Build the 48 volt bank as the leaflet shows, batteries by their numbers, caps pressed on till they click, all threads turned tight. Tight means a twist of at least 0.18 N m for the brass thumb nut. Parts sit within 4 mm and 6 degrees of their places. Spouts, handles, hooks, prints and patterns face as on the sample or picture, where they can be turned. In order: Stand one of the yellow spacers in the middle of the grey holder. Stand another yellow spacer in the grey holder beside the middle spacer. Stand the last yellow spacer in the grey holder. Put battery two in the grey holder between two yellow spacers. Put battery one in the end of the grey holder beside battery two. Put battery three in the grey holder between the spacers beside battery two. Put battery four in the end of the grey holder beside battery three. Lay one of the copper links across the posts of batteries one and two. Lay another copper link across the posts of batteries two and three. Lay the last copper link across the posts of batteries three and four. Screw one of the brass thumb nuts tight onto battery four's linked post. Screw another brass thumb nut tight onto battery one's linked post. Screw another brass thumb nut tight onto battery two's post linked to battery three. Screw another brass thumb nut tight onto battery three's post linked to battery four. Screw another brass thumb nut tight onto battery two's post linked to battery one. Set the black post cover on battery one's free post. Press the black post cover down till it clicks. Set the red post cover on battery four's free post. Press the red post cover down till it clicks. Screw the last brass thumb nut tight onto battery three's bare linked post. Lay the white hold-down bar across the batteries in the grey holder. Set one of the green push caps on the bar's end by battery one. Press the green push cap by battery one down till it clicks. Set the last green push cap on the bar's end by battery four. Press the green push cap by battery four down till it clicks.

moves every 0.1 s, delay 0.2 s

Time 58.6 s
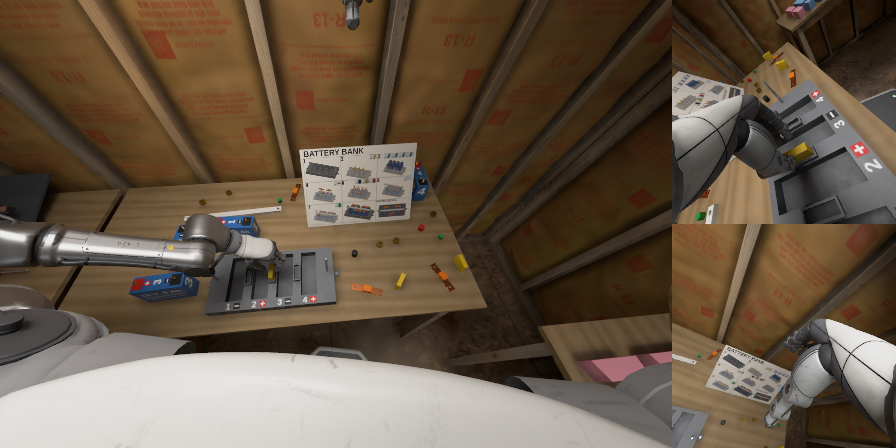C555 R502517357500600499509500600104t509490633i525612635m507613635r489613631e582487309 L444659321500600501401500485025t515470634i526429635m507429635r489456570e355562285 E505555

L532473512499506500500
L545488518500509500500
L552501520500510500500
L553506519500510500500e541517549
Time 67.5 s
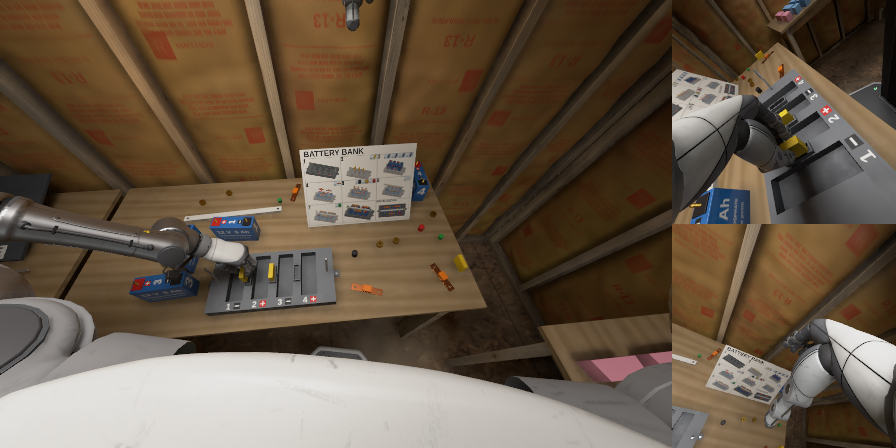C555 R502517357500600500509500600104t509490633i525612635m507613635r489613631e582487310 L423664319500600500400500491009t516462635i526438636m508437635r488453560e355543289 E505555

Lt501479493
Lt502479493
Lt502479492m499509496
Lt502479492
L503500498500499500500t502479492
L505502498500498500500t502480493
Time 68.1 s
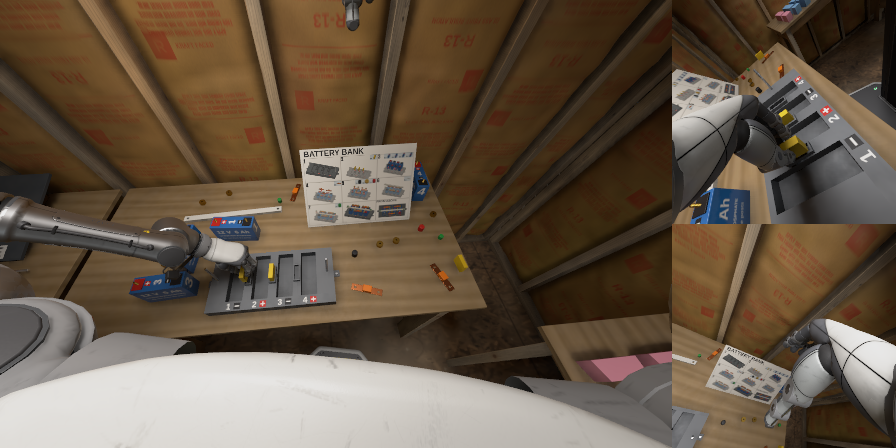C555 R502517356500600500509500600104t509490633i525612635m507613635r489613631e582487310 L423664319500600500400500491009t516462635i526438636m508437636r488453560e355543289 E505555

L506504498500497500500t502480493
L504505498t502480493
L502505498t502479493
L502506499t502479493
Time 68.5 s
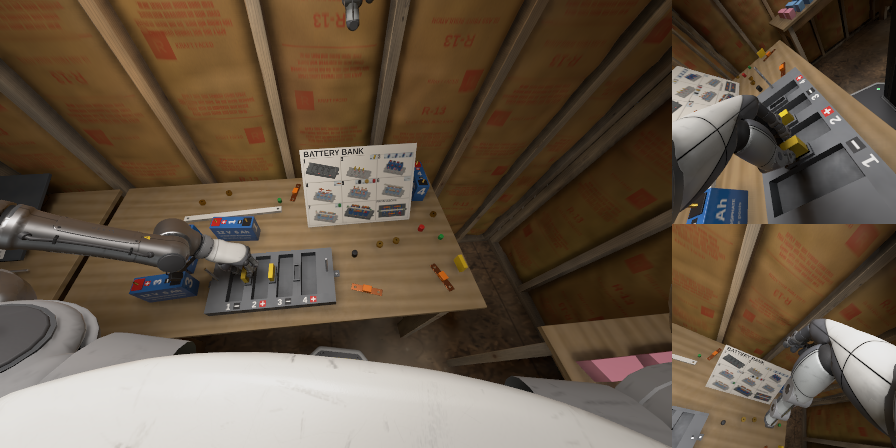C555 R502517356500600499509501600104t509490633i525612635m507613635r489613631e582487309 L424666319500600500401500488009t516462634i526438636m508437636r488453560e354546287 E505555

L502507499t502479493
L502507498t502479492
L501505498t502479492
Lt502479492
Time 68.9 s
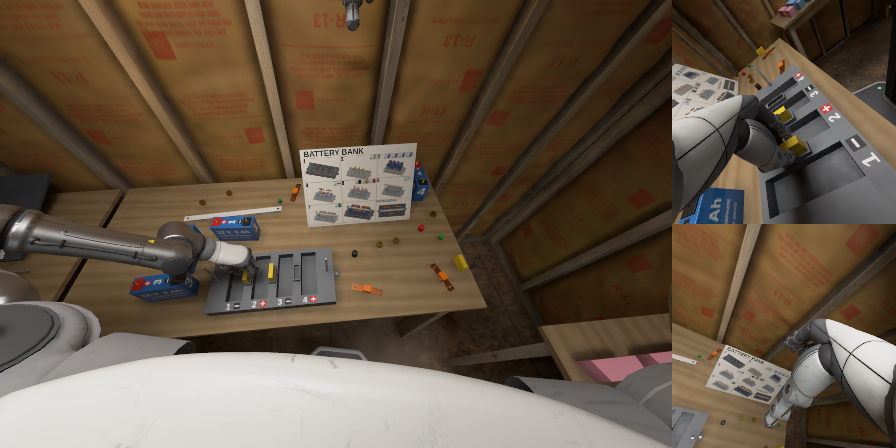C555 R502517357500600500509500600104t509490633i525612635m507613635r489613631e582487309 L424669319500600500401500487009t516462635i526438636m508437636r488453560e354549288 E505555

Lt502479493
Lt502480493
Lt502480493
Lt502479493
Rr500491501 Lt502479493
Rr499460495 Lt502479493
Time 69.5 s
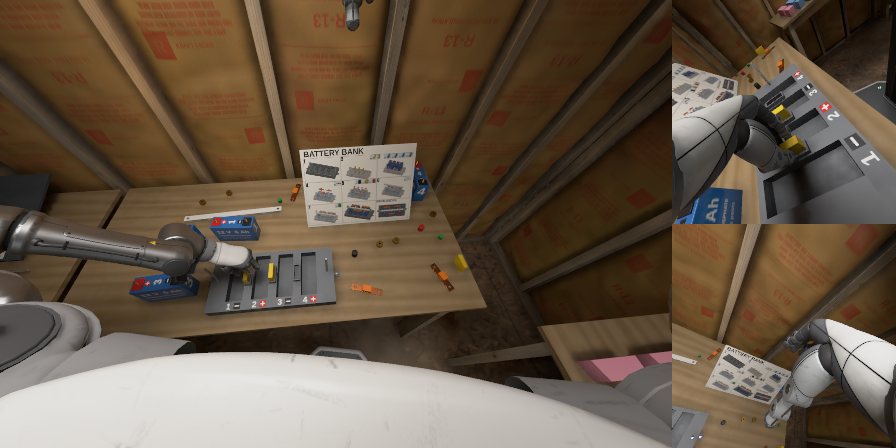C555 R502517357500600500509500600104t509490633i525612635m507613635r489613631e582487310 L424670319500600500401500487009t516462635i526438636m508437636r488453560e354550288 E505555

Ri501500500r500434467 L502500498t502479492
Rr500444446 Lt502479492
Rr502472451 Lt502479492
Rr501495474 Lt502479493
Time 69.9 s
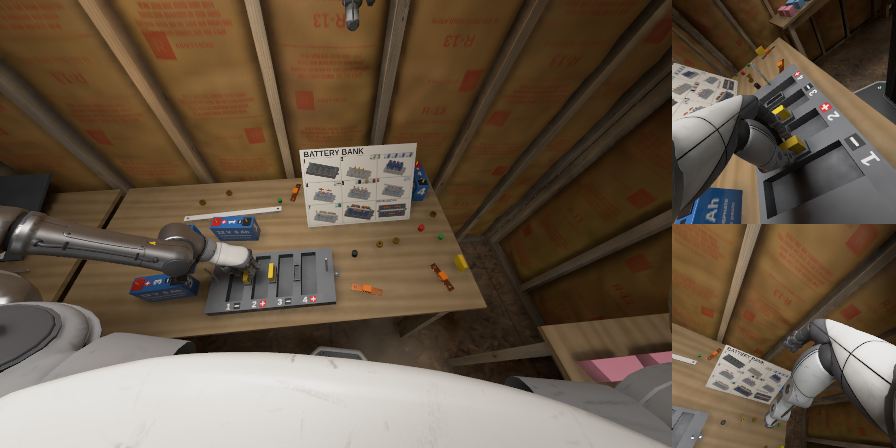C555 R501517357500600500509500600104t509490633i525612635m507613635r487556613e582487310 L424670319500600500401500487009t516462635i526438636m508437636r488453560e354550288 E505555

Rr501500490 Lt502479493
Rr500501495 Lt502479493
Lt501489497i499506498m499505498
Lt500500499i500500501m500501500
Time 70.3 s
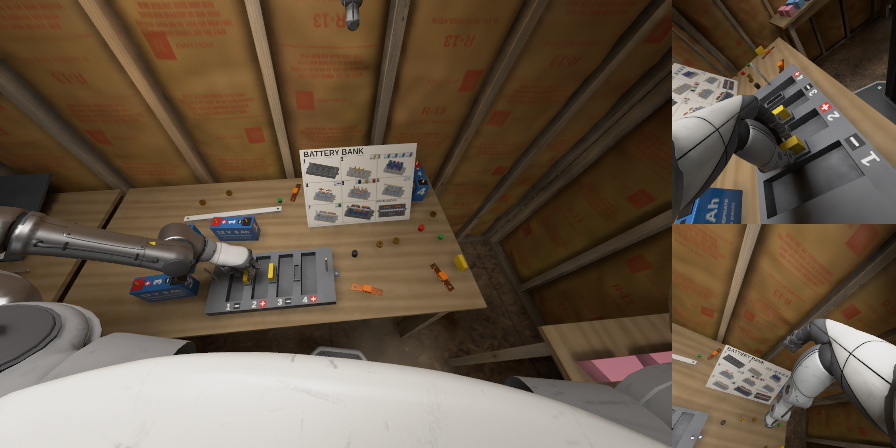C555 R502517357500600500509500600104t509490633i526612635m507613635r489543573e582487310 L424670319500600500401500487009t516463635i526438636m508437636r488453560e354550288 E505555

Lt500501500i500499500m500499500
hold
Li500499499m500499500
Lt500500499i500498500m500498500
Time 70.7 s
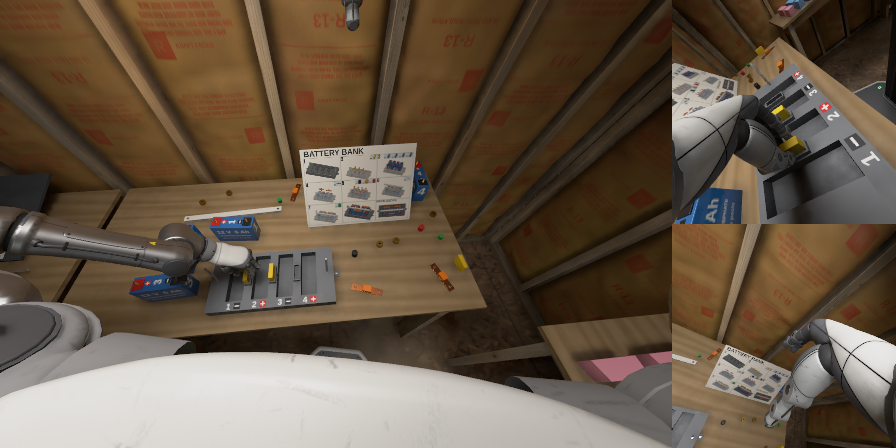C555 R502517357500600500509500600104t509490633i526612635m507613635r489544572e582487310 L424670319500600500401500487012t516465635i527437636m508436636r488453560e354550288 E505555

Lt499504500i500494500m500495500
Lt499506499i499493499m500494499r500502505
Lt499504500i499495500r500501505
Lt500501500i499498500m499498500r501501506
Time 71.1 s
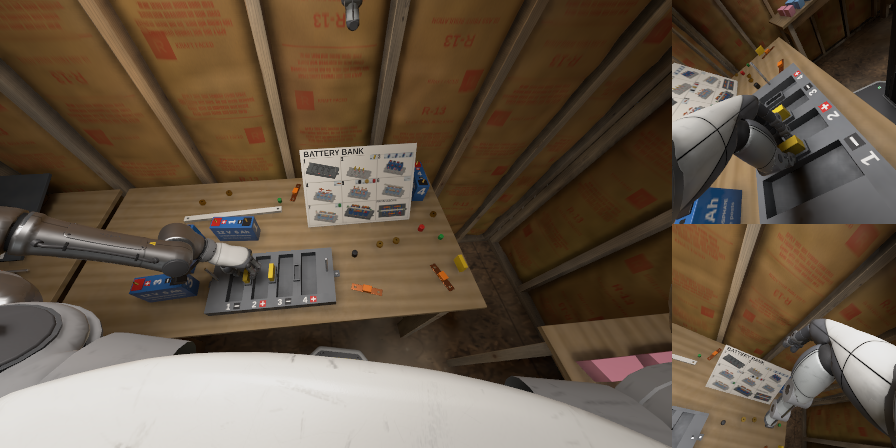C555 R502517356500600500509500600104t509490633i526612635m507613635r489544572e582487310 L424670319500600500401500487020t515468634i526432636m508432636r488454561e354550288 E505555

L501495498t500499500m499500500r501501506
L501488499
L496479499500496500500i500501500r500502504
L487470500500490500500
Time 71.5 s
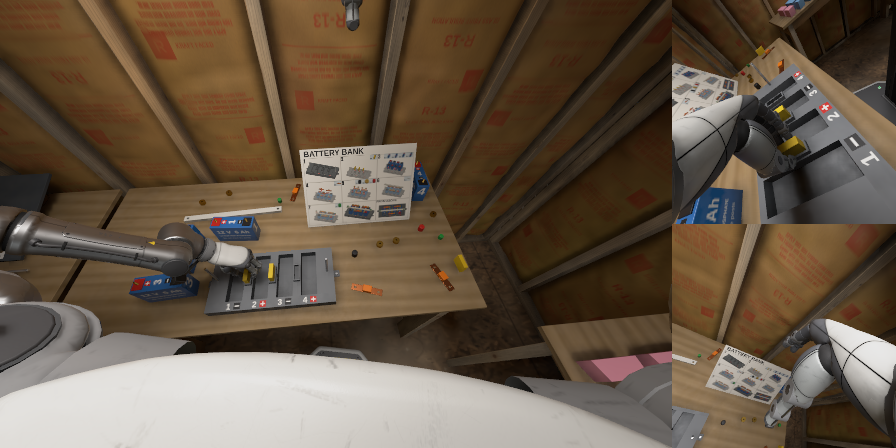C555 R502517356500600500509500600104t509490633i526612635m507613635r489544572e582487309 L424669319500600500401500487023t515469634i525430636m507430635r489455568e354550287 E505555

L476465500500486500500
L469463501500483500500
L466462502500482500500
L465463502500482500500
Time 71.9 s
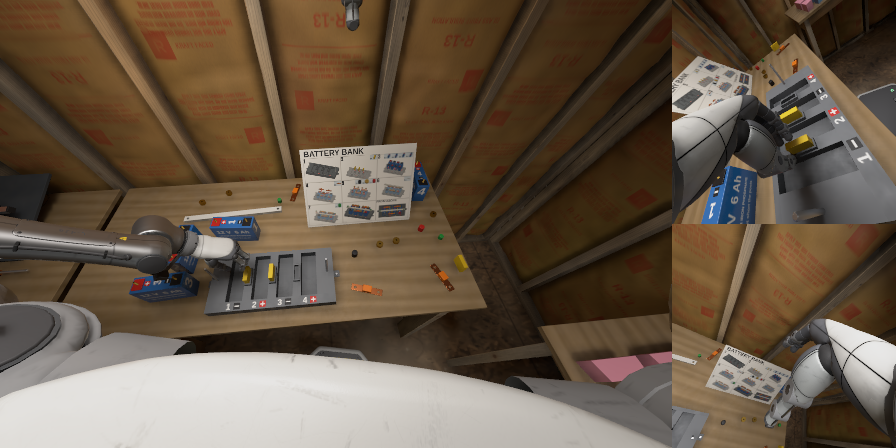C555 R502517356500600499509501600104t509490633i526612635m507613635r489544572e582487309 L416656319500600500404500473022t515469634i525430636m507430635r489457571e350541279 E505555

L464464503500482500500
L464464504500482500500
L464463504500483501500
L464463502500483501500
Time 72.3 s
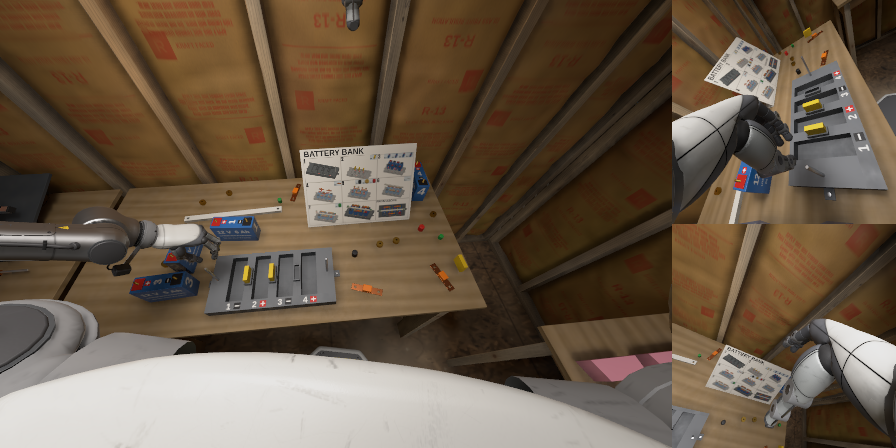C555 R502517357500600499509501600104t509490633i526612635m507613635r489544572e582487310 L401641321500600500414501448022t515469634i525431636m507430635r489457571e347526264 E505555

L463463502500482500500
L463463503500482500500e504485465
L463463504500483500500
L463463504499483500500
